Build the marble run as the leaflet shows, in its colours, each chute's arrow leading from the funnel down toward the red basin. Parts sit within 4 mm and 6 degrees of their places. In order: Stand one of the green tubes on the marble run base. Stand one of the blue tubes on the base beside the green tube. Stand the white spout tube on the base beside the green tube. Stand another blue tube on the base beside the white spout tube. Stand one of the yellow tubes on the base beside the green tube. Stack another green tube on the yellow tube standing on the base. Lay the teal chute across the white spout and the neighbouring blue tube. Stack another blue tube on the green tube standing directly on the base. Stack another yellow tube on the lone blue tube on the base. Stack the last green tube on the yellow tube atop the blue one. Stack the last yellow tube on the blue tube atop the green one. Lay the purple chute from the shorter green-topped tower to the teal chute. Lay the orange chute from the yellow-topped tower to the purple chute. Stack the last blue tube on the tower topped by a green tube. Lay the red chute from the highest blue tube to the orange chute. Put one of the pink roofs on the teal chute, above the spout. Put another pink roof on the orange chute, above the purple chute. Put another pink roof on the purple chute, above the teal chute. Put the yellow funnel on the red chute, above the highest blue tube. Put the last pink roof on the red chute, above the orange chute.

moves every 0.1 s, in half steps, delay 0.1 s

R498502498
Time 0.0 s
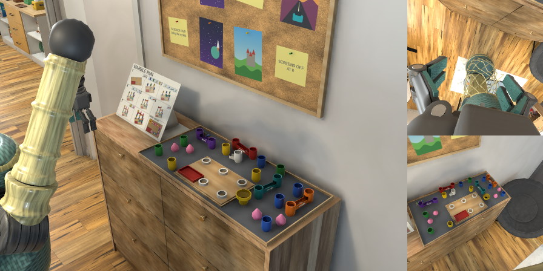C530 R373692610500600500568500427112e409577509

B505500500
B516500500
B530500500
B542500500
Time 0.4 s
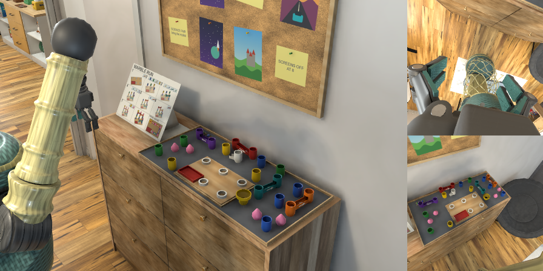C530 R376692612500600500568500427112e412577511

B550500501
B552500501
B547500500
B540500501
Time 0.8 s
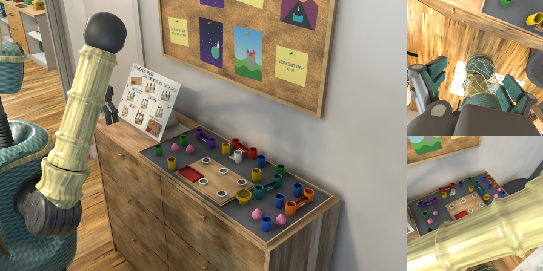C530 R393692628499600500568500427112e427578525

B528500500
hold
hold
hold
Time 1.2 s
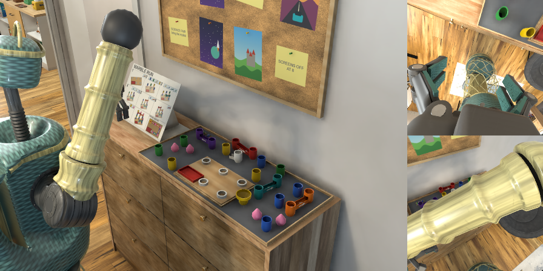C530 R400693635499600500568500427112e436578533

hold
hold
hold
hold
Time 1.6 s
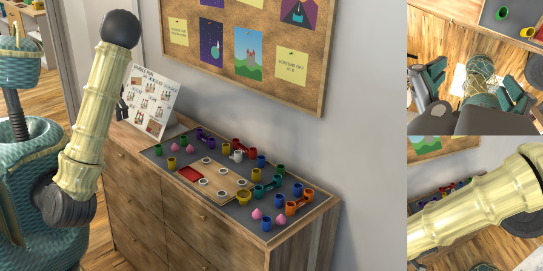C530 R400692635499600500568500427112e436578533

R506508501500500498460
R519522510500500498460
R536538520500500500460
R551550526500500500466
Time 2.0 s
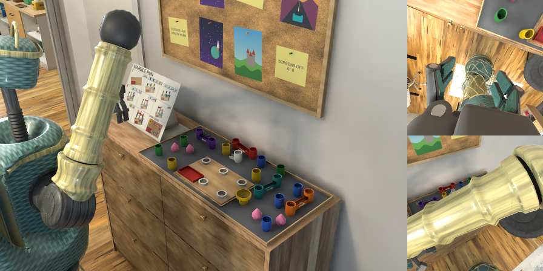C530 R403695636500600500568500427076e436578534

R561560530e546546550
R567566532e550550552
R568568534e548554554
R566568536e544556554
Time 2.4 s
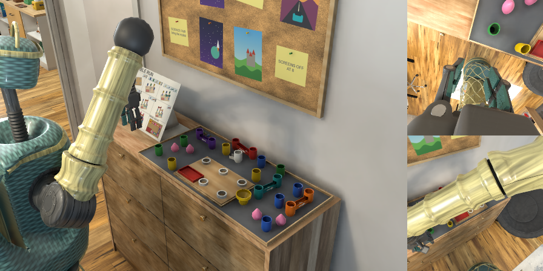C530 R417708643500600500568500427055e443585542

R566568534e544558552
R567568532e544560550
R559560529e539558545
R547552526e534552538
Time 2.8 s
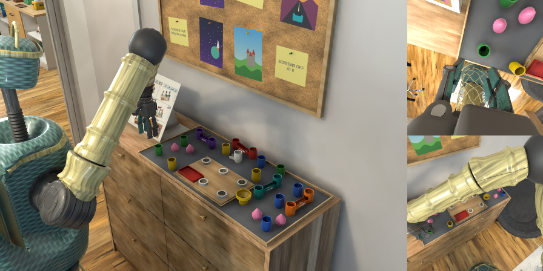C530 R432723651499600499568500427055e451596552

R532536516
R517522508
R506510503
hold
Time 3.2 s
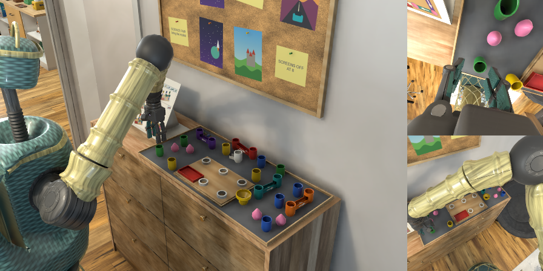C530 R438730655500600500568500427055e456602556

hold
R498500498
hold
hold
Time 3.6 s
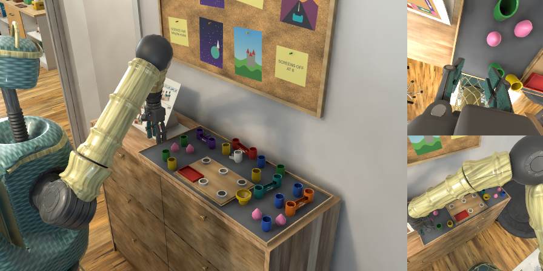C530 R439730655500600500568500427055e455602557

hold
hold
R505500491
R515502480
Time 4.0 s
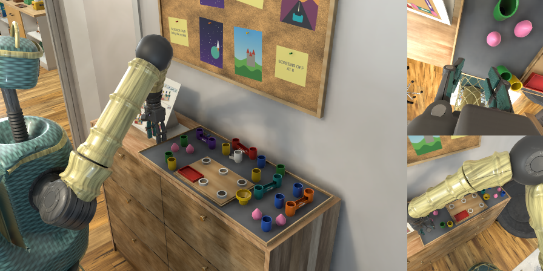C530 R439730655500600500568500427055e455602557

R527506463
R536514452e539510479
R534534452e540520487
R529552461e534528504
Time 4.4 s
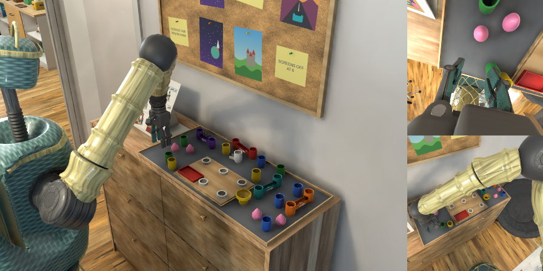C530 R445733646500600500568500427055e459600551

R515560478e524534521
R503554492e516536530
R498554498e516540532
R494556501502500502460e521542529
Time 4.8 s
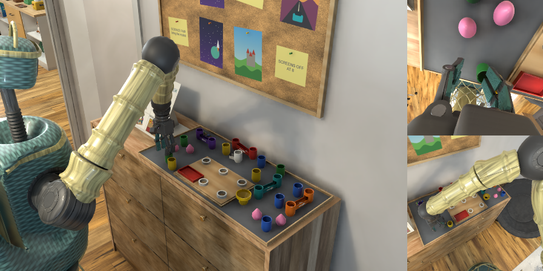C530 R449740642502600499568498427058e462602552

R491552507503500504460e524540521
R487544508505500507460e526538519
R494528503505500505460
R501510494504500502490
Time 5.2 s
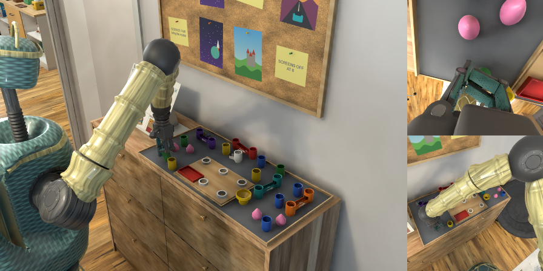C530 R448746643501600499568498427023e461605555

R501508492502500502490
R500506500502500502466
hold
hold
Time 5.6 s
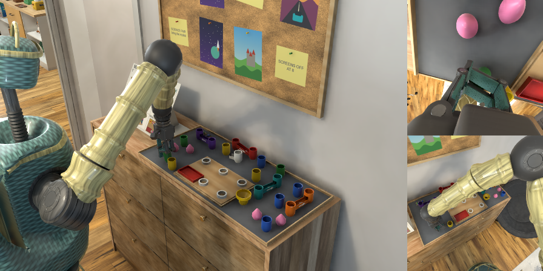C530 R449746642500600500568500427020e463605554

hold
hold
R498502500500500500500
hold
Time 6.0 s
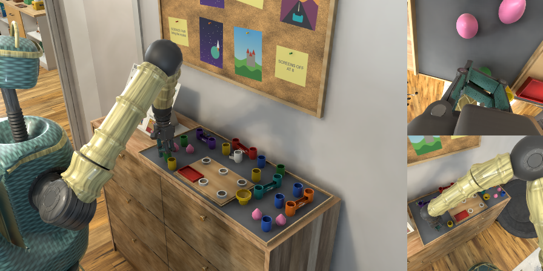C530 R449746642500600500568500427020e463605554

hold
hold
hold
hold
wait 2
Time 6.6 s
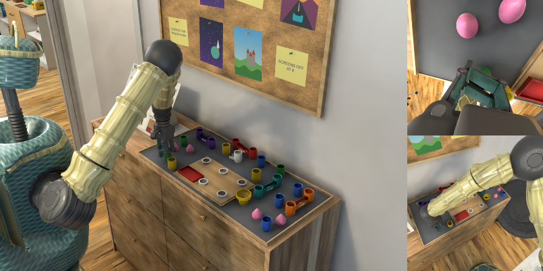C530 R449746642500600500568500427020e463605554

hold
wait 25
R498496500
R498486500
R498472500
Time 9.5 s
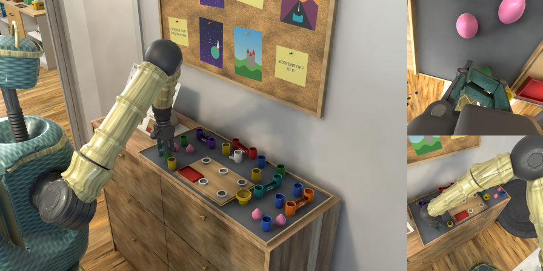C530 R449745642500600500568500427020e463605554

R498462500
R500460498
R502464496
R507472491e520504486
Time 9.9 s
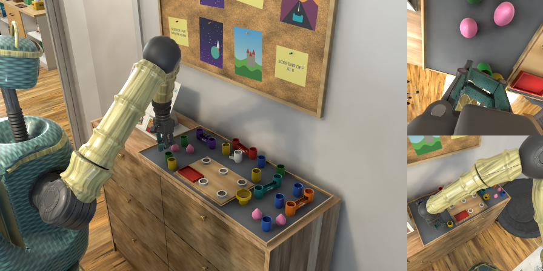C530 R449737642500600500568500427020e462601550

R512480485500500500521e524508487
R512492485e521512492
R509498489e518514498
R505502495
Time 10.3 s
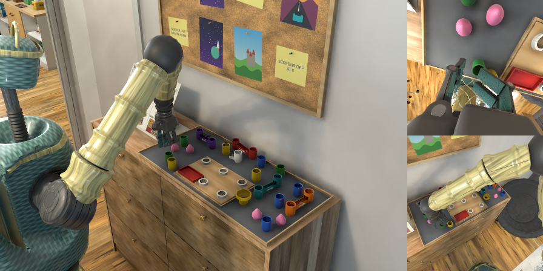C530 R452733639500600500568500427049e464599545

hold
hold
hold
hold
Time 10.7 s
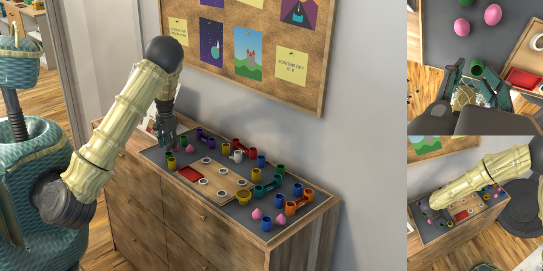C530 R452733639500600500568500427053e464599545

hold
hold
hold
R496500498
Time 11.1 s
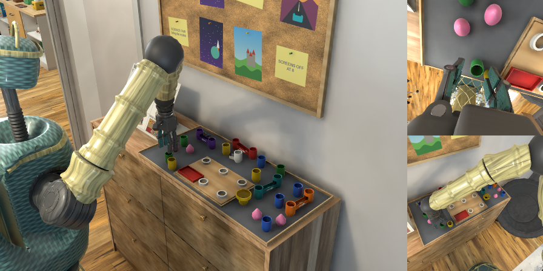C530 R452733639500600500568500427055e464599545

hold
R496500498
hold
hold
R498502498500492500500
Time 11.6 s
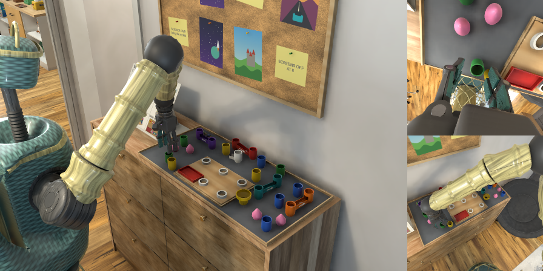C530 R452733639500600500568500427055e464599545

R498504496500482500500
R499506494500466500500
R501506494500452500500e549538498
R501506494500442500500
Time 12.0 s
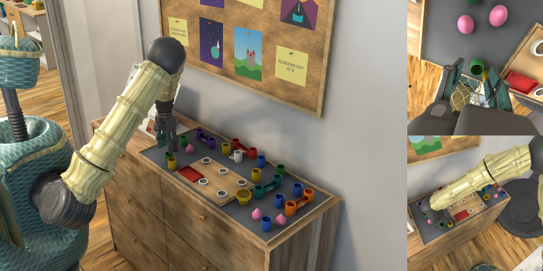C530 R452734638500600500578500438055e467601544

R501508494500436500500
R499508494500442500500e549546498
R498506498500452500500e542544499
R498506498500466500500
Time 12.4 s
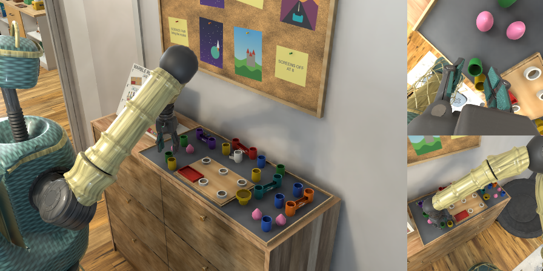C530 R453735637500600500598500478055e476607541

R498504498500480500500
R496502498500492500500
R496502500500498500500
R498502500
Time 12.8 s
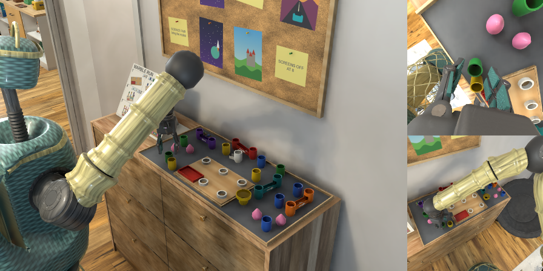C530 R453736637500600500600500496055e479610540

hold
hold
hold
hold
R498512500
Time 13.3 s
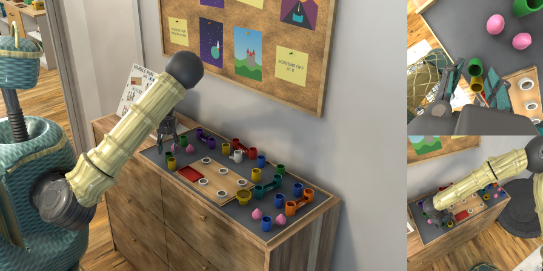C530 R453736637500600500600500496055e479610540

R498526500
R498540500
R498546500e513536530
R498536500e515534524
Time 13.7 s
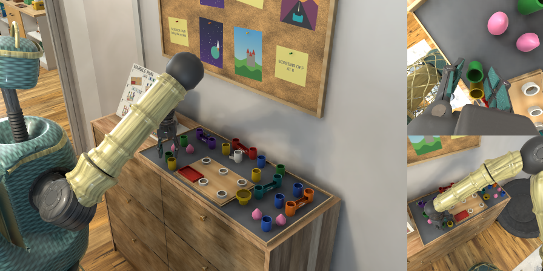C530 R453743637500600500600500496055e479612543

R500522500502500500460
R498510498502500498460
R498504498500500498460
R498502500500500500466
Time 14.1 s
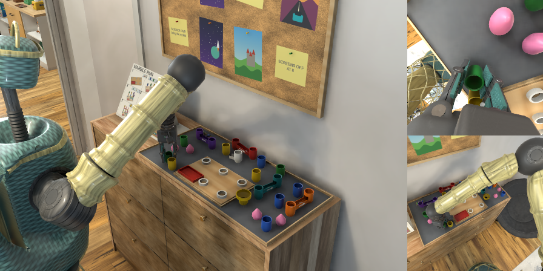C530 R453747637500600500600500496033e480614545

hold
hold
R498488498
R498472498
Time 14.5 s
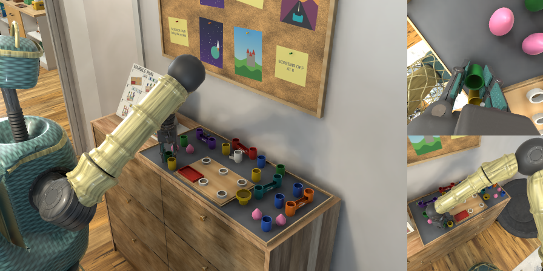C530 R453746638500600500600500496032e480614545

R498450498
R502438496e509494477
R526444487e522500466
R553456476e533506458
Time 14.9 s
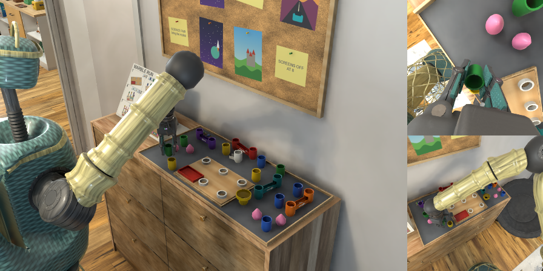C530 R454735637500600500600500496032e480610540

R575468467e542512451
R587478460e545518447
R594484457e545524447
R592490457e542526451
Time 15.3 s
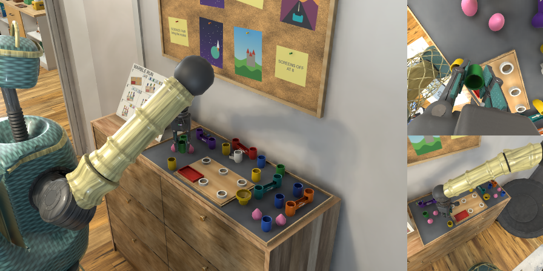C530 R471729630499600500600501496032e487609527

R594494457e540528454
R594498457e537530458
R594502457e537532462
R592506457e534534466
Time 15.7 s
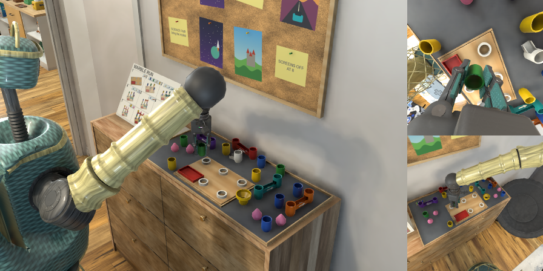C530 R493727620499600500600501496032e495613513

R583510464e531534476
R568512470e526532485
R545514477e518528498
R524514487e513524508
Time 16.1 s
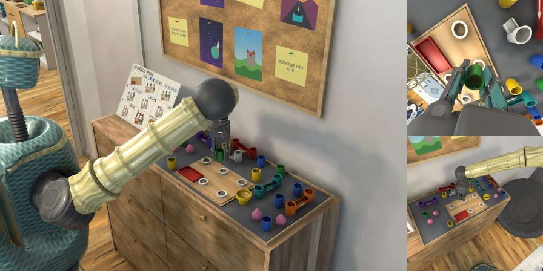C530 R510730613499600500600501496032e501618503

R507508495
hold
hold
hold
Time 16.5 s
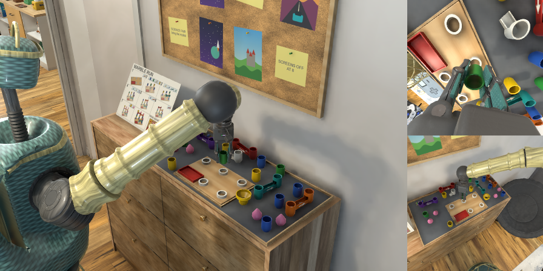C530 R512731612500600500600500496032e502619502

hold
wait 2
R498514498
R497530496
R497544496
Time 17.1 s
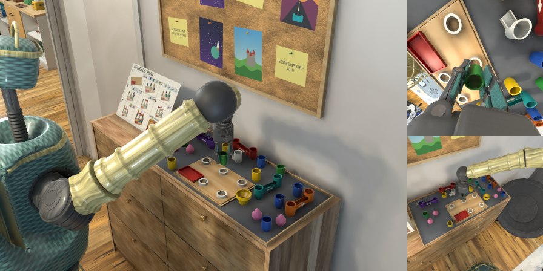C530 R512733612500600500600500496032e502619503

R498546498
R498534498e515530524
R496524498e514528520
R498516498
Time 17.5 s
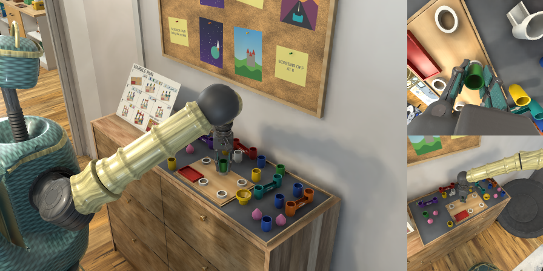C530 R512742611500600500600500496032e504622505

R498512498
hold
hold
R498504500498500500523
R498502500
